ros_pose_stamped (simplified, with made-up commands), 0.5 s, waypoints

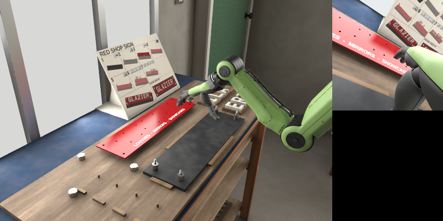R 559 -185 94, 0 0 -100, 99 -11 0, 96, tips 15 -36 106, 21 130 107, 4 131 108, -12 131 104. Base. Camera 110 638 579, 52 -73 -45, -81 -58 1
pose: {position: {x: 0.5594, y: -0.1853, z: 0.0935}, orientation: {x: -0.746, y: -0.666, z: 0.000, w: 0.001}}
gripper: {position: 0.0960}
thumb: {thumb_x: 0.0153, thumb_y: -0.0363, thumb_z: 0.1058}
index: {index_x: 0.0212, index_y: 0.1297, index_z: 0.1072}
middle: {middle_x: 0.0036, middle_y: 0.1306, middle_z: 0.1078}
ring: {ring_x: -0.0125, ring_y: 0.1308, ring_z: 0.1044}
base: {forward: 0.0000, left: 0.0000, turn_left: 0.000}

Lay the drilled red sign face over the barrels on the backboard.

pose: {position: {x: 0.5582, y: -0.1864, z: 0.0942}, orientation: {x: -0.746, y: -0.666, z: -0.001, w: -0.001}}
thumb: {thumb_x: 0.0153, thumb_y: -0.0362, thumb_z: 0.1058}
index: {index_x: 0.0211, index_y: 0.1291, index_z: 0.1072}
middle: {middle_x: 0.0036, middle_y: 0.1308, middle_z: 0.1077}
ring: {ring_x: -0.0124, ring_y: 0.1310, ring_z: 0.1042}
base: {forward: -0.0002, left: 0.0000, turn_left: 0.046}
